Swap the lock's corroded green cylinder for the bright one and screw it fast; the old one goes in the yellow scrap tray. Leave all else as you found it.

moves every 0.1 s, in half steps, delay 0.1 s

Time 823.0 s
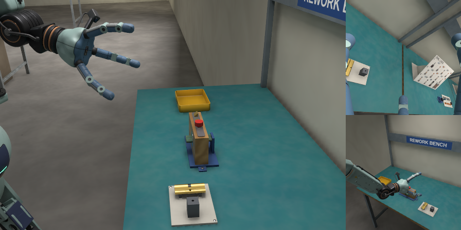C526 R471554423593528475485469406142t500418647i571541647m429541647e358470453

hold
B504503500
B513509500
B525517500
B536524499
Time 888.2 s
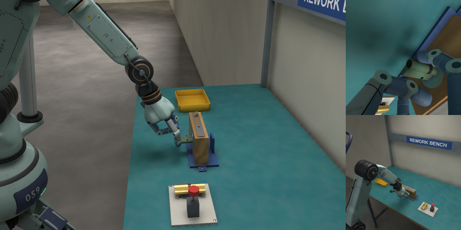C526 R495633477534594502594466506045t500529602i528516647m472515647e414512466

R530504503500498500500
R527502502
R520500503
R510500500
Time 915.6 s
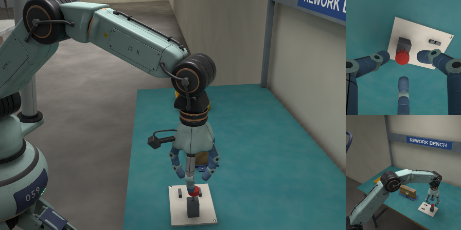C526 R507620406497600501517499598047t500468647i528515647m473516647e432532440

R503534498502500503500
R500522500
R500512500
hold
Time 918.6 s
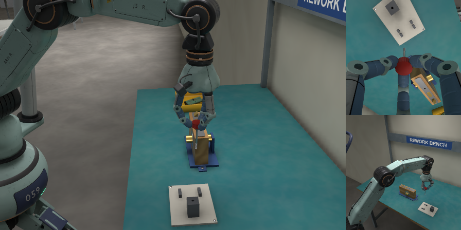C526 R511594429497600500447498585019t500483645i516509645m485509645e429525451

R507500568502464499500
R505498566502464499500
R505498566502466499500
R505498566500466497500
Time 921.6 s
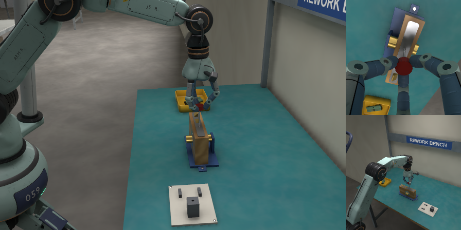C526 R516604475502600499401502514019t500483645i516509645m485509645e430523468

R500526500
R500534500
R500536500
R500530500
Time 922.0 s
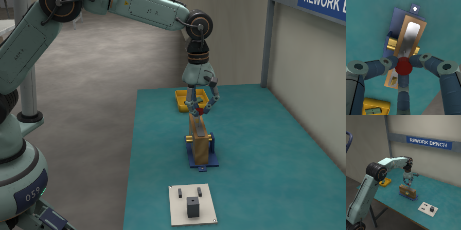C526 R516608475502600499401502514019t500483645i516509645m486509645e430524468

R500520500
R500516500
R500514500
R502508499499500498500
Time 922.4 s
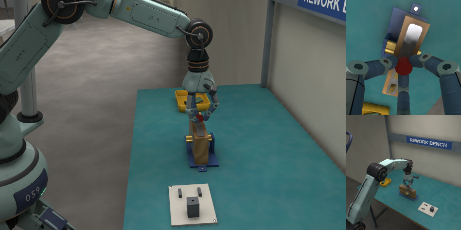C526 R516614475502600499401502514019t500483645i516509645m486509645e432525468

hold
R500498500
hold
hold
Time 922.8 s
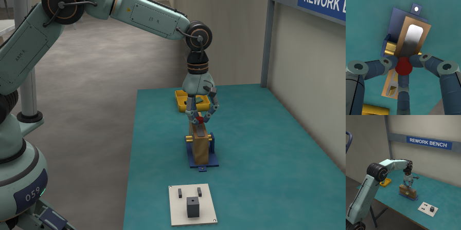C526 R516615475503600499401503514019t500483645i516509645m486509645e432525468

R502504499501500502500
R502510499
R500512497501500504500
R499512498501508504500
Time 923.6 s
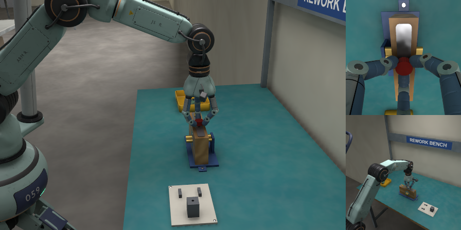C526 R516617475500600499422500563019t500483645i516509645m485509645e433527468

R500504497502612499500
R500504497502610499500
R502504499500610500500
R502504499500612500500
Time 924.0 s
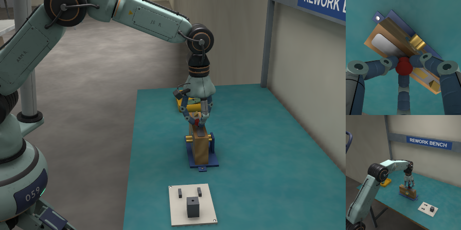C526 R516617475501600500483500599019t500483645i516509645m486509645e433527468

R502504499502612499500
R500504500502612499500
R500504500500610500500i470483479
R502504499500610500500
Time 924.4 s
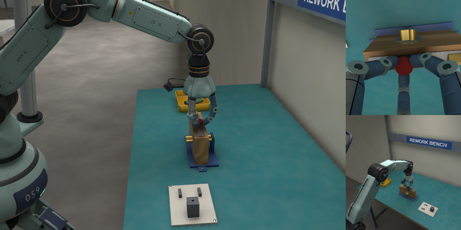C526 R516617475500600499561500579019t500483645i517509645m486509645e433527468

R502504499502610499500
R503504500502612499500
R503504500502612499500
R503504500502612499500
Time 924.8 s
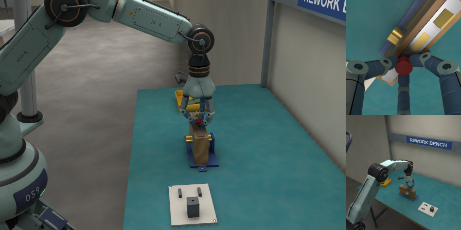C526 R515617475500600499600500509019t500483645i517508645m486509645e433527468

R503504500502612499500
R503504500500612500500t501525486i469484479m528482479
R503504500499610498500
R504504499499610498500
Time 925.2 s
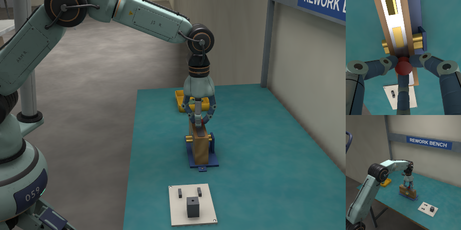C526 R515617475500600500574500432019t500483645i516509645m485508645e433527468

R504504499500610500500
R503504498502610499500
R503504498499612498500
R503504498500612500500t501524486i472483480m530484479
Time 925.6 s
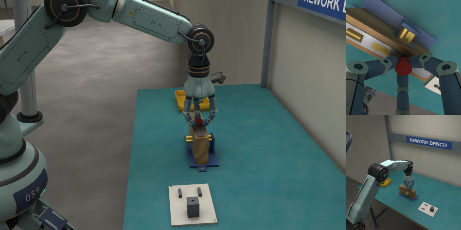C526 R515617475500600500500500400019t500483645i515509645m485508646e433527468

R503504498500610500500
R503504498499610498500
R503504498499610498500t501523487i473483481m529484480
R503504498500604500500
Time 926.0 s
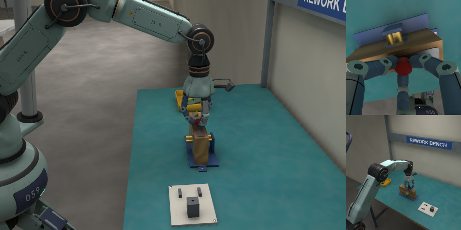C526 R515617475500600500420500440019t500483645i515509645m485508646e433527468

R503504498500566500500
hold
hold
hold
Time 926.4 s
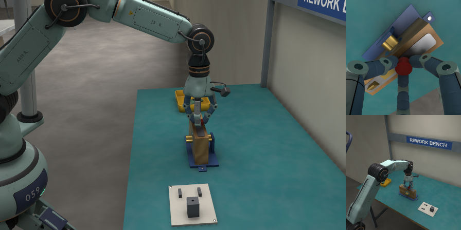C526 R515617475500600500406500465020t500483645i515510646m484509646e433527468

Rt500512495i486491492m516491492
Rt500499500i499500500m501500500
Rt500498500i502501500m498501500
Rt500496500i503502500m497502500
Rt500494500i505502500m495503499
Rm495503500
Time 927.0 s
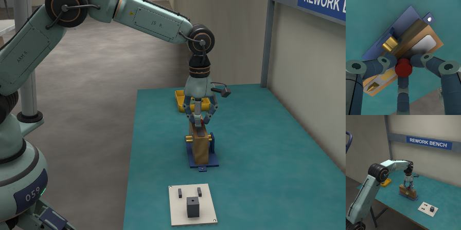C526 R516617475500600499406500465027t500479646i518511646m481511647e433527468

Rt500496501i504501501
Rm499501501
R500500500500476500500
R498500501500432500500m501500500
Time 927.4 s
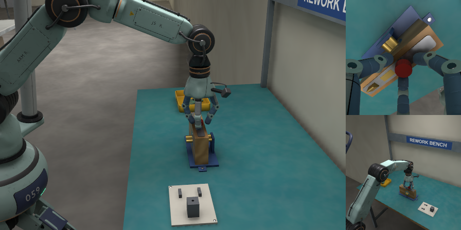C526 R516617475500600499409500459036t500474646i522513647m477513647e433527468

R498500501500402500500
R500498500500392500500
R502498499500388500500
R500500500498388501500
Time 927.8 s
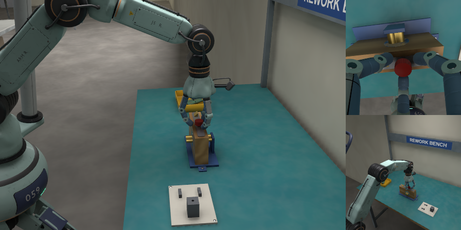C526 R516617475500600500464500407036t500474647i522513647m478513647e433527468

R500502500498390501500
R500500500500390500500
R500500500500390500500
R500500500500390500500
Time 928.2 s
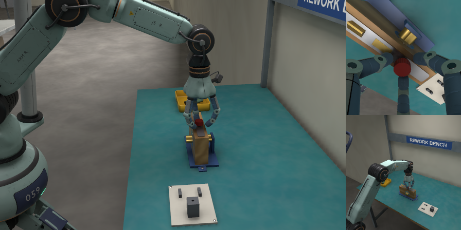C526 R516617475500600500535500406036t500474647i522513647m478513647e433527468

R500500500498390501500
R500500500498390501500
R500500500500390500500
R500500500500388500500
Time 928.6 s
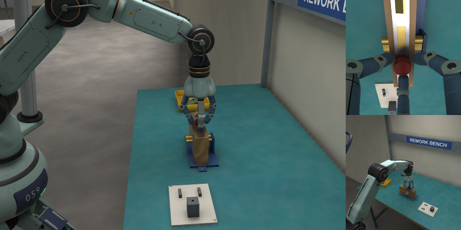C526 R516617475500600499593500463036t500474647i522513647m478513647e433527468

R500498500498390501500
R500500500498390501500
R500500500500390500500
R500500500500390500500
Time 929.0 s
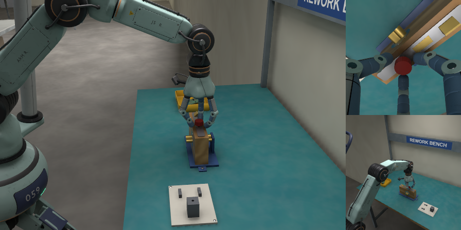C526 R516617475500600499590500543036t500474647i522513647m478513647e433527468

R500500500498390501500
R500500500498390501500
R500500500498390501500
R500498500500390500500
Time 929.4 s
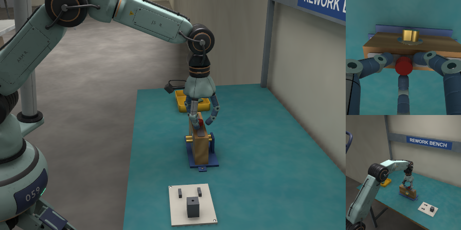C526 R516617475500600500528500596036t500474647i522513647m478513647e433527468

R498500501500390500500
R500500500500390500500
R500500500498390501500
R500500500498390501500
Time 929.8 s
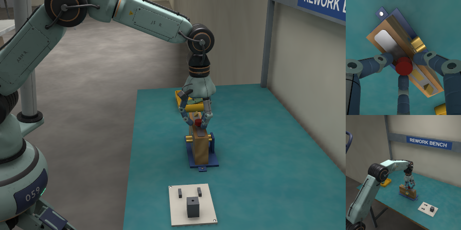C526 R516617475500600500448500586036t500474647i522513647m478513647e433527468

R500500500500390500500
R500500500500390500500
R500498500500414500500
R500500500500458500500
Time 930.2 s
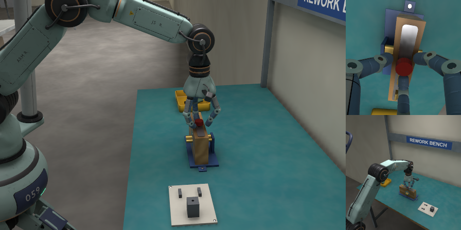C526 R516617475500600500402500522036t500474647i522513647m478513647e433527468

hold
hold
hold
Rt500505500i495498500m505497500
hold
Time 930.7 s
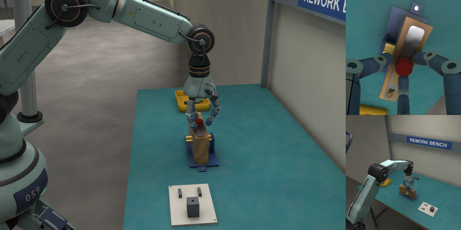C526 R516617475500600500401500512035t500474647i522513647m478513647e433527468

Rt500505500i495497500
Rt500501499i498499499m502499499
Rt500505498i494496497m507496497
Rt500509496i488493494m513492494
Rt500514494i482489490m519489490
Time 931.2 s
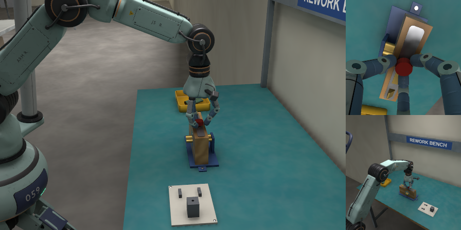C526 R516617475500600500401500512024t500480646i517510646m482510646e433527468

R500498500m518489490
R500498500500524500500
R500498500500568500500
R500498500500598500500i483491490
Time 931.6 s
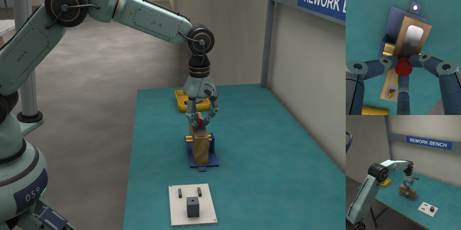C526 R516617475500600500402500519020t500482645i516508646m484510646e433527468

R500498500500608500500t500510495i484493491m515490491
R500498500500612500500t500512494i482492490m517489490
R500498500500610500500
R500498500502612499500
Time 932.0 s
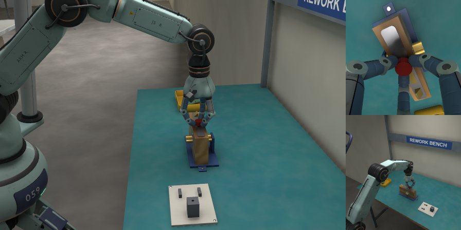C526 R515617475500600500453500588020t500482645i516508646m484510646e433527468

R500498500502610499500
R502498499500610500500
R503498500500610500500
R503498500500612500500
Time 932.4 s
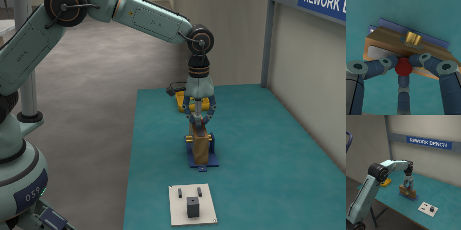C526 R515617475500600500523500597020t500482645i516508646m485510646e433527468

R500498500500612500500
R500498500500610500500i481494490m515489490
R502498499502610499500
R502498499500612497500
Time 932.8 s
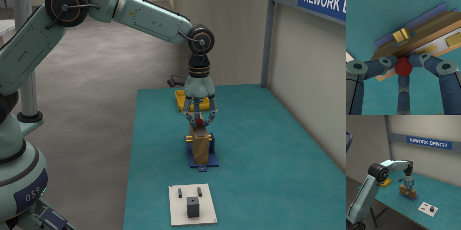C526 R515617475500600499587501549020t500482645i516508646m485510646e433527468

R502498499499610498500
R502498499500610500500
R502498499502610499500
R502498499502612499500
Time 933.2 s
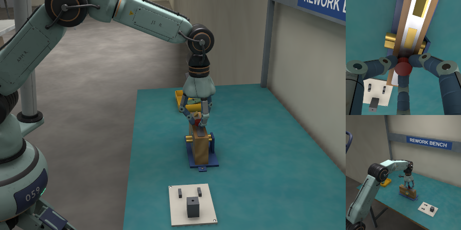C526 R515617475500600499595500469020t500482645i516508646m484509646e433527468

R502498499502612499500
R502498499500610500500
R502498499500608500500
R502498499499610498500
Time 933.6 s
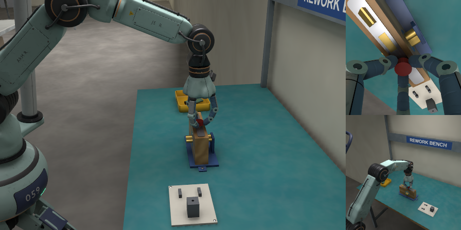C526 R516617475500600500540500409020t500482645i515509645m484509646e433527468

R499498498499612498500
R499498498502610499500
R500498500502610499500
R500498500500610500500
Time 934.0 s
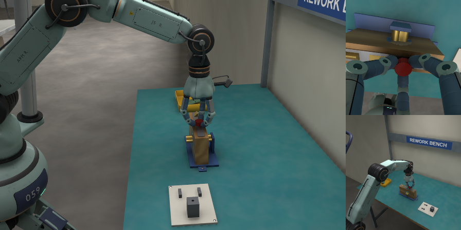C526 R516617475500600500451500413020t500482645i515509645m483509646e433527468

R500498500500612500500
R500498500500584500500
R500498500500540500500
hold
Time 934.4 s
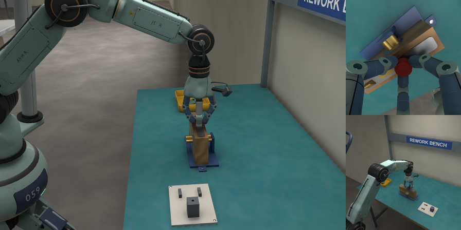C526 R516617475500600500407500464020t500482645i515509645m483509646e433527468

R500498500500502500500
hold
hold
Ri484492491m518490490
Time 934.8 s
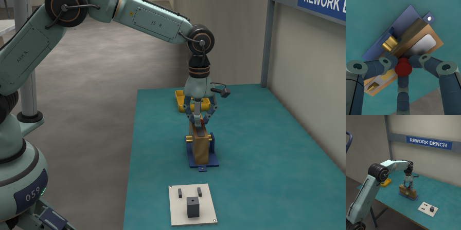C526 R516617475500600500406500466020t500482645i515509645m484509646e433527468

hold
R500496500
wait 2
Rt500506497i491496496m509495495
Rt500499500i499500500m501500500
Rt500498500i502501500m498501500
Rt500496500i503502500m497502500
Ri503502500
Ri502501500m498501500
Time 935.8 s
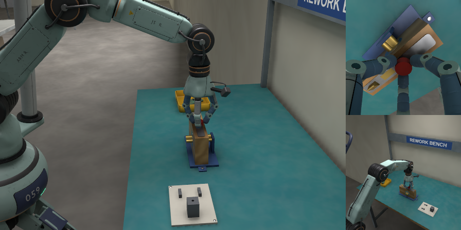C526 R516617475500600500406500466026t500480645i517511646m481511646e433527468

Rt500498501i503501500m498501500
Rt500497501i503501500m498501500
R500500500500474500500
R500500500500430500500m499501500
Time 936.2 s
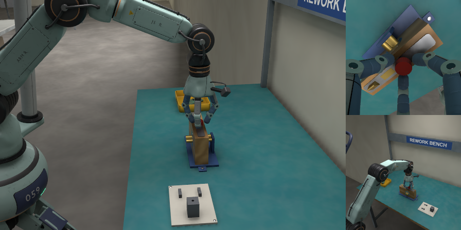C526 R516617475500600500409500459034t500475646i521512646m478512646e433527468

R500500500500400500500
R500500500500394500500t500499500
R500500500498390501500
R500500500498388501500
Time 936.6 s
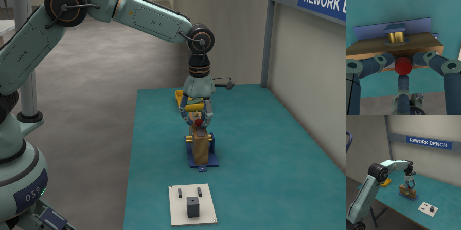C526 R516617475500600500454500411035t500474646i522513646m478513646e433527468

R500500500500390500500
R500500500500390500500
R500500500500390500500
R498500501500390500500
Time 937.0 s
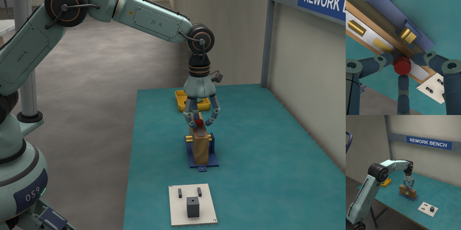C526 R516617475500600499536499407035t500474646i522513646m478513646e433527468

R500498500500390500500
R500498500500390500500
R500500500498390501500
R500500500498388501500
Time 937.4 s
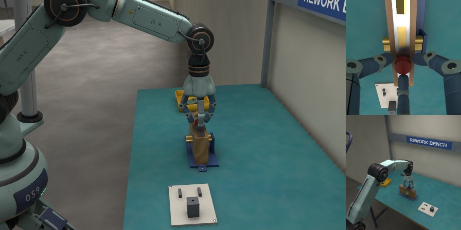C526 R515616475500600500593500463035t500474646i522513646m478513646e433527468

R500500500500390500500
R500500500500390500500
R500500500498390501500
R500500500498390501500
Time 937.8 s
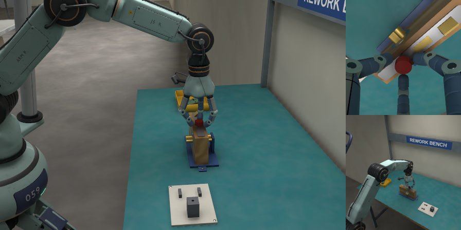C526 R515616475500600500590500543035t500474646i522513646m478513646e433527468

R500500500500390500500
R500500500500388500500
R500500500498388501500
R500500500498390501500
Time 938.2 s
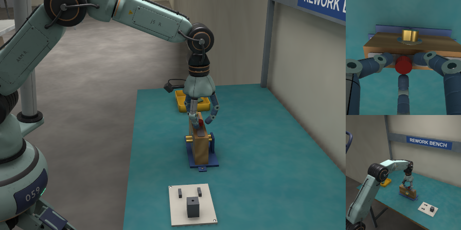C526 R515616475500600500529500596035t500474646i522513646m478513646e433527468

R500500500500390500500
R500500500500390500500
R498498501500390500500
R498500501500390500500
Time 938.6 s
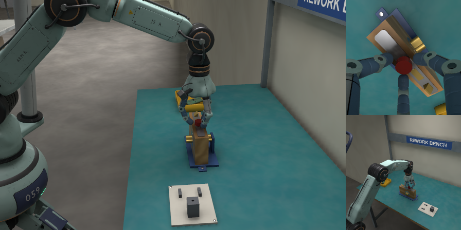C526 R515616475500600500440500580035t500474646i522513646m478513646e433527468

R500500500500390500500
R500500500498390501500
R500500500497414500500
R500500500500458500500
